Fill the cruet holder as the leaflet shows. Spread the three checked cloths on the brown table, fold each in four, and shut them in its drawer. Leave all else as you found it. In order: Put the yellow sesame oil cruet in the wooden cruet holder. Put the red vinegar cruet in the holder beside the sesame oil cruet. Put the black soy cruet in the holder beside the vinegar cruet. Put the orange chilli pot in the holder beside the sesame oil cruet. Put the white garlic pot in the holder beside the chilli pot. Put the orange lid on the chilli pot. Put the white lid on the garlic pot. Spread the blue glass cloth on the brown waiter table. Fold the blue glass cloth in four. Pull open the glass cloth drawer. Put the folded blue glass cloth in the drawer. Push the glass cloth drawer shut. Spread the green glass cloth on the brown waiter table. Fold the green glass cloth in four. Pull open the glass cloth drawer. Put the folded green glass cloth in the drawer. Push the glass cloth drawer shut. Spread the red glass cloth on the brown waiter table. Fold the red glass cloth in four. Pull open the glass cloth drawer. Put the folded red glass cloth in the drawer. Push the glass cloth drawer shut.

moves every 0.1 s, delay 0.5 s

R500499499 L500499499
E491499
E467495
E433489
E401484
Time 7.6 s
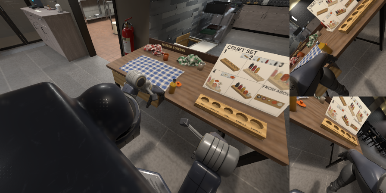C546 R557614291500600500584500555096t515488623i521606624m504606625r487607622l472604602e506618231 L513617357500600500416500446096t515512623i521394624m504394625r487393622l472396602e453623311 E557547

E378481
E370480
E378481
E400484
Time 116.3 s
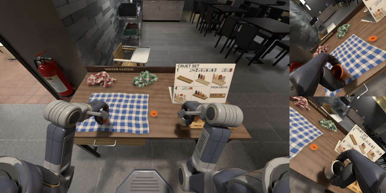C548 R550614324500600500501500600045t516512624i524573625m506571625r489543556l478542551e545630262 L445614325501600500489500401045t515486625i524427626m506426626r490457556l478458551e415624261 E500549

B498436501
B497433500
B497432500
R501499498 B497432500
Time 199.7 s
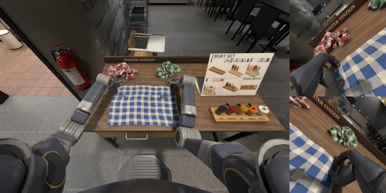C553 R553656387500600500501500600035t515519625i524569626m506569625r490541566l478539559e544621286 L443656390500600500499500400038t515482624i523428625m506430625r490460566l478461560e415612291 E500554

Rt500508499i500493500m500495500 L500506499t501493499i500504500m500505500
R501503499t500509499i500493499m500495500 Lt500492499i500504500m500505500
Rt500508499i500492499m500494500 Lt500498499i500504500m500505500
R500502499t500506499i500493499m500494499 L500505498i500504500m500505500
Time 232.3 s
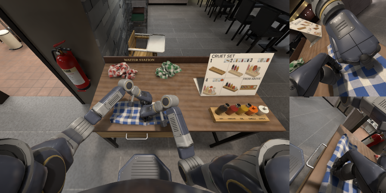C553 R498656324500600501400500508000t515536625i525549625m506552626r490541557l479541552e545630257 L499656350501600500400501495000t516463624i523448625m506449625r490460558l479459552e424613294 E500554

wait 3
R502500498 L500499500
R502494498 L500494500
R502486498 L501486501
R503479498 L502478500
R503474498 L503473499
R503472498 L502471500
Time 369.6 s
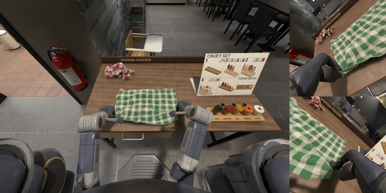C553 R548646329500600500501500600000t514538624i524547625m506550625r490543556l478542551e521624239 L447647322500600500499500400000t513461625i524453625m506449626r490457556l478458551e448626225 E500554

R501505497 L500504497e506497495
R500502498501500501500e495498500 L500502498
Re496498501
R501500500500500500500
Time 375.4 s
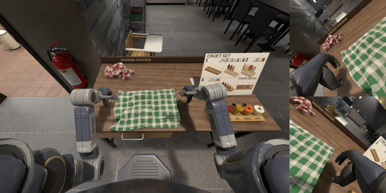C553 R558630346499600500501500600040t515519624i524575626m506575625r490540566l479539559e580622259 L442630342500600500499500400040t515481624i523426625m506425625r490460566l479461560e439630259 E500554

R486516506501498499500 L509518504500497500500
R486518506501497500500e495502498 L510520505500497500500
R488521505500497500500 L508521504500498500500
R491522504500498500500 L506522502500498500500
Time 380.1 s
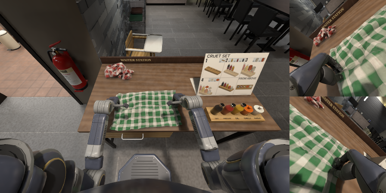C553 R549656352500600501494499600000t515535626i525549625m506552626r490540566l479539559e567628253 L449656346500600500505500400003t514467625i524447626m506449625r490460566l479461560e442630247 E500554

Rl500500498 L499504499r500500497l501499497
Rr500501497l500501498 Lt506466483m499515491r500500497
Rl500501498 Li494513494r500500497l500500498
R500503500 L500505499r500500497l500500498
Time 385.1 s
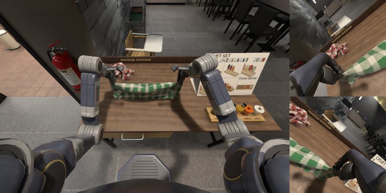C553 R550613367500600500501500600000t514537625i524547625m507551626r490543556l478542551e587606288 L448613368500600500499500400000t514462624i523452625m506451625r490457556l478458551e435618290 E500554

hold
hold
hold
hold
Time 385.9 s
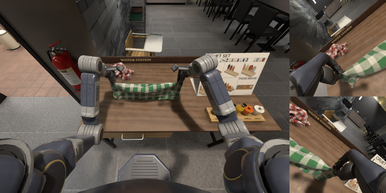C553 R550613367500600500501500600000t514537625i524547625m507551626r490543556l478542551e587606288 L448613368500600500499500400000t514462624i523452625m506451625r490457556l478458551e435618290 E500554

hold
hold
hold
hold
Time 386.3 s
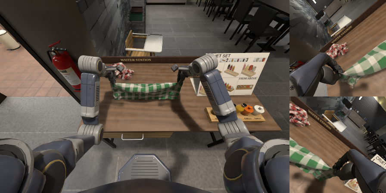C553 R550613367500600500501500600000t514537625i524547625m507551626r490543556l478542551e587606288 L448613368500600500499500400000t514462624i523452625m506451625r490457556l478458551e435618290 E500554

R500500502 L499500501
R499501505 L499501505
R499502507 L499502508
R499505508 L499503509
R499509503 L500507503
R500512495 L500512496
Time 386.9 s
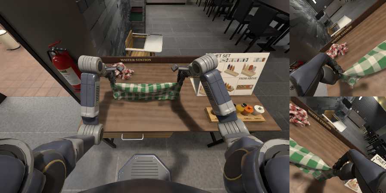C553 R550613367500600500501500600000t514537625i524547625m507551626r490543556l478542551e587606288 L448613368500600500499500400000t514462624i523452625m506451625r490457556l478458551e435618290 E500554

R500511488 L500512489
R500509483 L499509484
R500507481 L499507482
R500506481 L500506481
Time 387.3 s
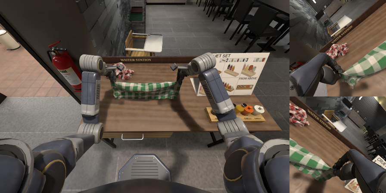C553 R550614371500600500501500600000t514537625i524547625m507551626r490543556l478542551e586605290 L448614371500600500499500400000t514462624i523452625m506451625r490457556l478458551e435617292 E500554

R499506481e500508486 L500506481
R499506481 L499507481
R500507482 L499508481
R500509483 L500509482
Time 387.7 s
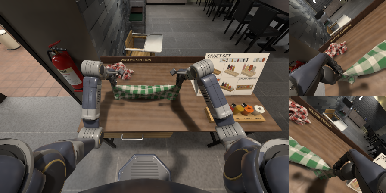C553 R550619367500600500501500600000t514537625i524547625m507551626r490543556l478542551e585610284 L448619368500600500499500400000t514462624i523452625m506451625r490457556l478458551e436621286 E500554

R500510483 L500510483
R500511484 L500511484
R500512485 L500512485
R500513485 L500513485
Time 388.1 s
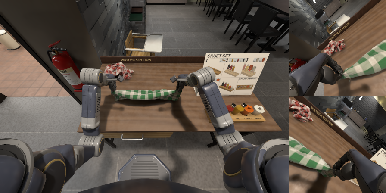C553 R550622359500600500501500600000t514537625i524547625m507551626r490543556l478542551e585614277 L448622360500600500499500400000t514462624i523452625m506451625r490457556l478458551e436624279 E500554

R500513485 L500513485
R500513485 L500513485
R499513485 L499513485
R499513484e481509477 L499513485
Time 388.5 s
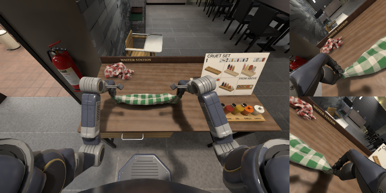C553 R549626353500600500501500600000t514537625i524547625m507551626r490543556l478542551e581620269 L448626353500600500499500400000t514462624i523452625m506451625r490457556l478458551e438627270 E500554

R500513484e476508476 L500513485
R501514485e465509476 L500514485
R500513486e449508478 L500513485
R499511487e428504483 L500512486
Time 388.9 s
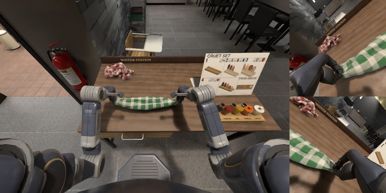C553 R550633346500600500501500600000t514537625i524547625m507551626r490543556l478542551e575625259 L448633346500600500499500400000t514462624i523452625m506451625r490457556l478458551e439630260 E500554

R499511486e418496488 L499512486
R499513485e429489490 L499513485
R499514484e449487489 L500513485
R501513484e464487488 L500513485
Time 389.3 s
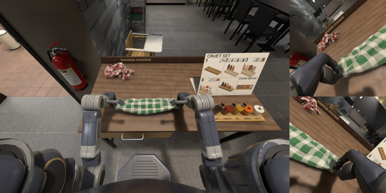C553 R550639339500600500501500600000t514537625i524547625m507551626r490543556l478542551e562629248 L448639340500600500499500400000t514462624i523452625m506451625r490457556l478458551e442630250 E500554

R501513484 L501513485
R500513485 L501513485
R500512486 L500511486
R500510488 L500509488
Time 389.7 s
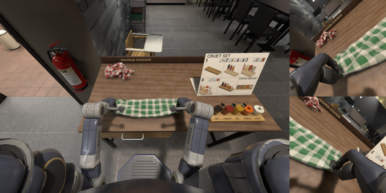C553 R550644334500600500501500600000t514537625i524547625m507551626r490543556l478542551e530628242 L448645334500600500499500400000t514462624i523452625m506451625r490457556l478458551e444630240 E500554

R500507491 L500507492
R500504494 L500504494
R500502497 L501503496
L501501498500500499500
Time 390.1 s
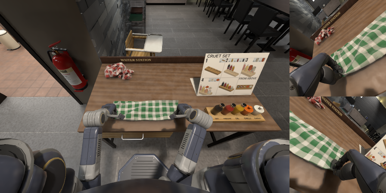C553 R549651327500600500501500600000t514537625i524547625m507551626r490543556l478542551e516622237 L448651328500600500499500400000t514462624i523452625m506451625r490457556l478458551e447627230 E500554

hold
hold
Rt505536482i494485493m498484490 Lt506467484i496515493m498514492
Rt503520491i499500499m499497495r500499502l501499502 L500500500t504483493i499502498m500501497r500501502l501501502
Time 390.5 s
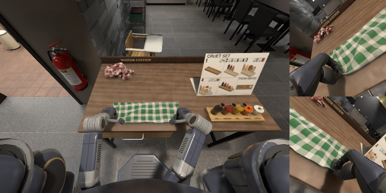C553 R549654323500600500501500600000t514537625i524547625m507551626r490543556l478542551e512619234 L448654324500600500499500400000t514462624i523452625m506451625r490457556l478458551e448625224 E500554

Rt501495498i501516501m500514499r500498507l501499503 Lt502506499i501484500m500483500r500502506l501502505
Rt501483499i500525501m500520500r500498509l500498505 L500500499t501518501i501478501m500478501r500502509l501502507
Rt500479500i500523499m500522501l500499503 Lt500523501i500481499m500477501l500501506
Rt500486501i499514499m500512501 Lt500514501i500487500m500488501r500500504
Rt500496500m500504500l500500502 Li500495500m500496500
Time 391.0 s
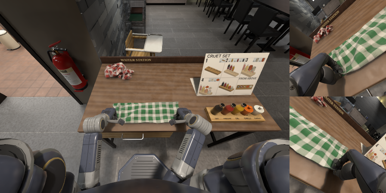C553 R549654323500600500501500600000t514536625i524547625m507551626r490543556l478542551e511619234 L448654324501600500499500400000t514462624i523451625m506451625r490457556l478458551e449625224 E500554

Rr500500501
Rm500499500
Rl501500502 Lt500499500
hold
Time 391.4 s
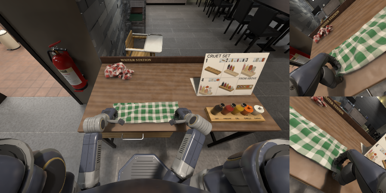C553 R549654323500600500501500600024t515527624i525566626m506567625r490540564l478540556e511619234 L448654324501600500499500400024t515472624i524433626m507433625r490460564l479461557e449625224 E500554

hold
hold
Rl500499500
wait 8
R501493499 L500493499
R502485498 L499485498
R502477497e506505506 L499477498
R501472497500499500500e510507508 L500472498500501501500
R499474498500495500500e517510509 L502474501500505501500
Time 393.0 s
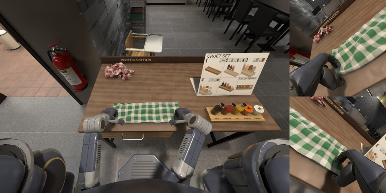C553 R549654323500600500501500600040t515519624i524575625m506574625r490540566l479539559e511619234 L448654324501600500499500400040t515481625i524426626m507425625r490460566l478461559e449625224 E500554

R496479499500490500500e521511509 L505479506500510500500
R492487500500487500500 L508486510500513500500
R490492500500485501500 L510491511500515500500
R489494500500484501500 L510494511500516500500
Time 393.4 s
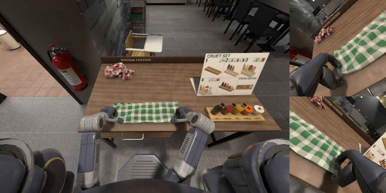C553 R550648323500600500501500600040t515519624i524575625m506574625r490540566l479539559e513620235 L447648324501600500499500400040t515480625i524426626m507425625r490460566l478461559e448626226 E500554

R489494500500484500500 L510494512500515500500
R489494500500485500500 L510494512500515500500
R490493501500485500500 L510493512500516500500
R490493501500485500500 L510493512500515500500
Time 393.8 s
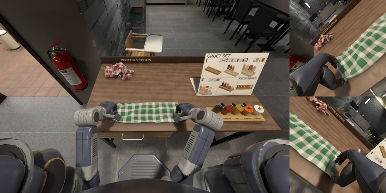C553 R548639323501600500488500599040t515519624i524575625m506574625r490540566l479539559e521624238 L449639326500600500486500401040t515480625i524426626m507425625r490459566l478461559e446629235 E500554

R490494500500484501500 L510494512500515499500
R489495500500484501500 L511494512500516499500
R489494500500485500500 L510494512500515500500
R490494500500487500500 L509495510500513500500
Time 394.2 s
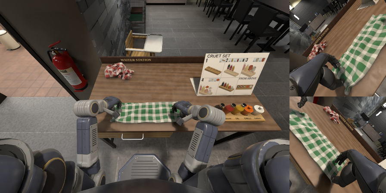C553 R544637323500600500467500594040t515519624i524575625m506574625r490540566l479539559e532628241 L453637331499600500466500406040t515480625i524426626m507425625r490460566l478461559e443630246 E500554

R493495500500489501500 L507495508500511500500
R495497499500492501500e521497507 L505496505500508500500
R497498499500495500500 L503498503500505500500
R498499499
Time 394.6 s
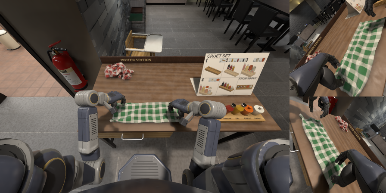C553 R538634324500600500443500582040t515519624i524575625m506574625r490540566l479539559e547630245 L458634337500600500442500419040t515480625i524426626m507425625r490460566l478461559e440630258 E500554

R499499499
L500499499
hold
R499500499
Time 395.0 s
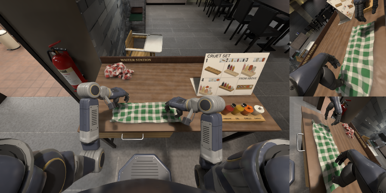C553 R535632324500600500430500571040t515519624i524575625m506574625r490540566l479539559e560629249 L462632341500600500429499430040t515480625i524426626m507425625r490460566l478461559e438628266 E500554

R496501499500498500500 L504501500501502500500
R491502499500495500500 L509502501501505500500
R485503499501492500500 L514503503500508500500
R480504499501489500500 L519503505500511500500
R476505499500487500500 L524504506500514499500
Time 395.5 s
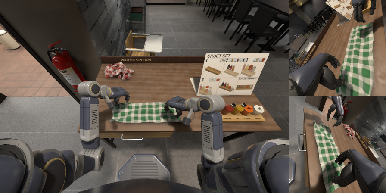C553 R535632324500600500429501570040t515519624i524575625m506574625r490540566l479539559e562629249 L462632342500600500428500431040t515480625i524426626m507425625r490460566l478461559e438628267 E500554

R474505499500485501500 L527505506500515499500
R473505499500485501500 L527506506500515500500
R472505499500485500500 L527506506500515500500
R472506499500485500500 L527505506501515499500
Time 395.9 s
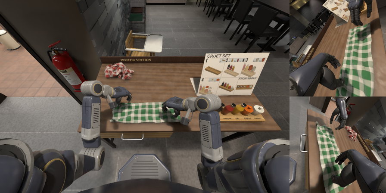C553 R532633324500600500425501566040t515519624i524575625m506574625r490540566l479539559e563629250 L465633342500600500424500435040t515480625i524426626m507425625r490460566l478461559e438628269 E500554

R473506499501485501500 L527505506501515499500e499492518
R473506498501485501500 L526506505500515500500
R474508498500485500500 L525508505500514500500
R478516499500488500500 L522516504500512499500
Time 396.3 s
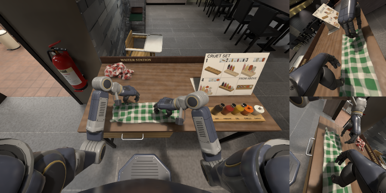C553 R521635324500600500413500549040t515519624i524575625m506574625r490540566l479539559e568627256 L476635345500600500412500452040t515480625i524426626m507425625r490460566l478461559e439626275 E500554

R483523499500491501500e499499506 L517523503500509499500
R488527499500494501500 L511526500501506500500
R493527499501496500500 L506527499501504500500
R496521498 L503521499
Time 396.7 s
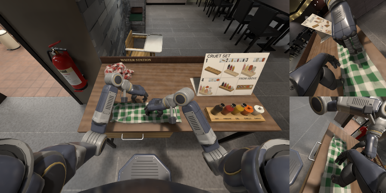C553 R507638324500600500403500525040t515519624i524575625m506574625r490540566l479539559e572624266 L489638349500600500403500477040t515480625i524426626m507425625r490460566l478461559e439623283 E500554

R498513499500499500500 L502513499500501500500
R499506500 L501506499
hold
hold
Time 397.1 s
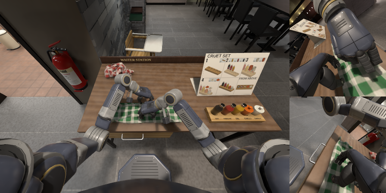C553 R499648324500600500401500510040t515519624i524575625m506574625r490540566l479539559e572623270 L497647350500600500400500491040t515480625i524426626m507425625r490459566l478461559e441621286 E500554

hold
R500500498 L499500499
R500501499 L500502499
R500502499 L500503499
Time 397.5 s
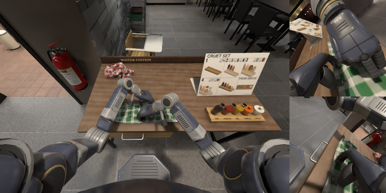C553 R498654324500600500400500508040t515519624i524575625m506574625r490540566l479539559e570624268 L498654350500600500400500494040t515480625i524426626m507425625r490460566l478461559e441622285 E500554

R500503499 L500503499
R500503499 L500503499
R500503499 L500503499
R500502499 L500503499
R500501499
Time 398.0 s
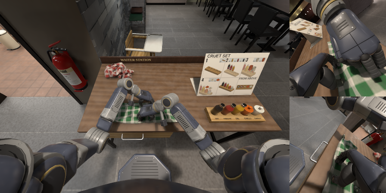C553 R498655324500600500400500508040t515519624i524575625m506574625r490540566l479539559e570625267 L498655350500600500400500494040t515480625i524426626m507425625r490460566l478461559e441622285 E500554

L499502499500500500500t499500500
hold
hold
Rt500504500i500496500m500495500 Lt500495500i500506500m500504501
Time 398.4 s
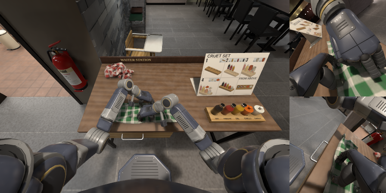C553 R498656324500600500400500508040t515519624i524575625m506574625r490540566l479539559e570625267 L498656350500600500400500494040t515481625i524426626m507425625r490460566l478461559e441622284 E500554

R500502499500500500500 L499503499
Rt500504500i500496500m500495500 L499504499t500495500i500506500m500505500
Rt500504500i500496500m500495500 Lt500495500i500506500m500505500
R500503500i500496500m500495500 L499504499t500495500i500507500m500505500
Rt500504500i500496500m500495500 Lt500494500i500507500m500505500
Rt500504500i500496500m500495500 Lt500494499i500508499m500505500
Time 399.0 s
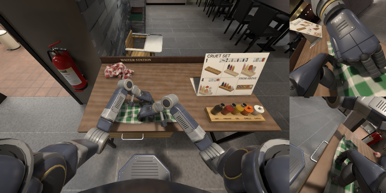C553 R498656324500600500400500508039t515520624i524574625m506573625r490540566l479539559e570625267 L498656350501600500400501494038t515480625i524427626m507426625r490460566l478461559e441622285 E500554

Rt500504500i500496500m500495500 Lt500494499i500508499m500505500
Rt500505500i500496500m500495500 Lt500494499i500507499m500505500
R500502499t500505500i500496500m500495500 Lt500496500i500506500m500504501
Rt500505500i500496500m500495500 Lt500496500i500506500m500504501
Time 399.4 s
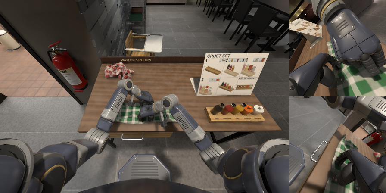C553 R498656324500600500400500508030t515523624i524569625m506567625r490540566l479539559e570625267 L498656351501600501400501494027t515475625i524434626m507432625r490460566l478461559e441622285 E500554

Rt500506500i500495500m500495500 Lt500496500i499506500m500504501
Rt500506500i500495500m500495500 Lt500495500i499507499m500504500
Rt500506500i500495500m500494500 Lt500494500i499507499m500504501
Rt500506500i500495500m500494500 Lt500495499i500506498m500505500
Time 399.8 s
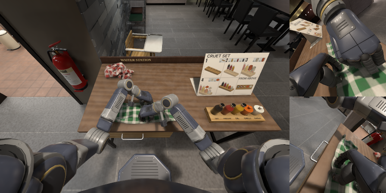C553 R498656324500600500400500508023t515525624i524564625m506562625r490540566l479539559e570625267 L499656351501600500400501494014t515470624i524442626m507439625r490460566l478461559e441622285 E500554

R500503500t500507500i500495500m500494500 Lt500498499i499503499m500503500
Rt501507499i500495500m500494499 Lt501483495i497508497m499506497r500500499l501500499
R500503500t501503499i500494499m500498499 Lt503469488i496513494m499511493r500500497l501500497
Ri500494499 Lt506460481i494518491m498516490
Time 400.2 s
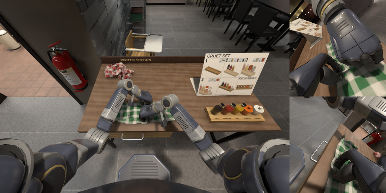C553 R498656324500600500400500508012t515530625i524558625m506556626r490540566l479539559e570625267 L499656351501600501400501494007t515468625i524447626m507444625r490460566l478461559e441622285 E500554

Rt501512496i499496498m499494497r500500499 Lt507463482m498514492r500500497l501500497
R501502499t503525491i497491496m498488494r500500497l500501498 L499503500r500500497
Rt505536484i495487493m498483490l501500497 Ll500500498
R500502499t505538482i495486493m499482489r500500497l501501497 L499504499t508463482r500500497l500500498
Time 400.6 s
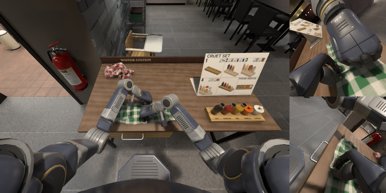C553 R498656324500600500400500508004t514533626i524553626m507552626r490540566l479539559e570625267 L499656351501600501400501494003t514467625i523451625m507447625r490459566l479461559e441622285 E500554

Rr500500497l501501498 Lm498514492l500499498
R499503499i497484492r500500497l501501498 Lr500499497l500499498
Ri495486493r500500497l500500498 Ll500499498
Rr500500497l500500498 Lr500499498
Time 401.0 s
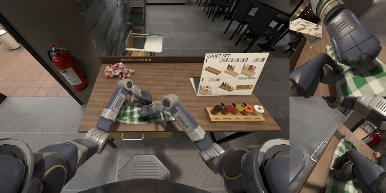C553 R498656324500600500400500508000t514535624i524549625m506551625r490540565l478539559e570625267 L499656351501600500400501494000t511464624i524452625m507449624r490460562l479461555e441622285 E500554

Ri496484492l500500498 Lr500499499l500499499
Rr500501498l500501498 L499505500r500499499
Ri496485492r500501498 Lr500499499
Rl500501499 L499504499r499499499
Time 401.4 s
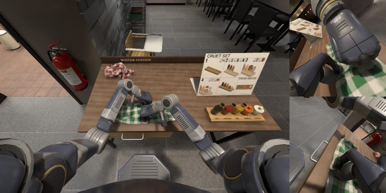C553 R498656324500600500400500508000t514536624i524549625m506551626r490540561l479540555e570625267 L499656350501600500400501494000t511464624i524452625m506449624r490459559l479460553e441622285 E500554

Rr500501499l500501499
Ri498484492
Rr499501499 L499505499
R500502499r499501499
Rr500501499
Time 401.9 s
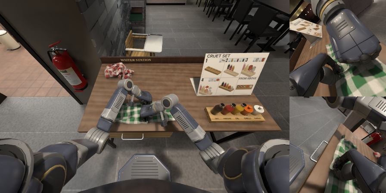C553 R498656324500600500400500508000t514537624i523550625m506551626r490541558l478541552e570625267 L499656351501600500400501494000t511464624i524452625m506449624r490458556l478459551e441622285 E500554

R500503499r500501499
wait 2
R500500499 L499502499
R500496499 L499498499
R500490498 L499492500
R500484498 L499485500
R500480498 L499480499m498515492
R500479498 L500479500
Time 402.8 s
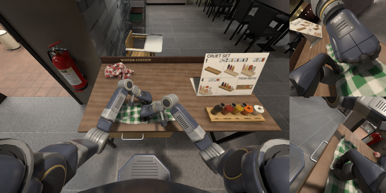C553 R498656324500600500400500508000t514537624i522550625m506551626r490543556l478542551e570625267 L499656351501600501400501493000t511464624i524452625m506449624r489457556l478459551e441622285 E500554

R500479498 L500478501t508463482
R500480498 L500478500
R500482498 L500480500
R500484498 L500484500
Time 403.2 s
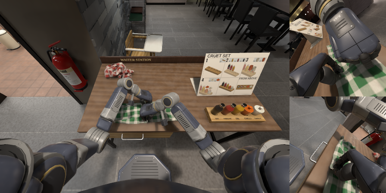C553 R498652324500600500400500508000t514537624i522550625m506551626r490543556l478542551e571624268 L498653350500600500400500494000t511464624i524452625m506448624r489457556l478459551e441622285 E500554

R500489498 L500488500
R500493498 L500492500
hold
L500498501
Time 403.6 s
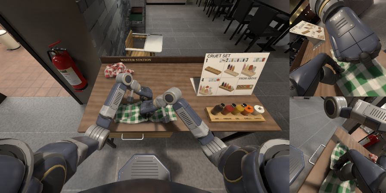C553 R498643323500600500400500508000t514537624i522550625m506551626r490543556l478542551e572622273 L499644350500600500400500494000t512463624i524452625m508448624r489457556l478459551e441620288 E500554

L499499501500500501500
L499499500
hold
R500500498 L500498500
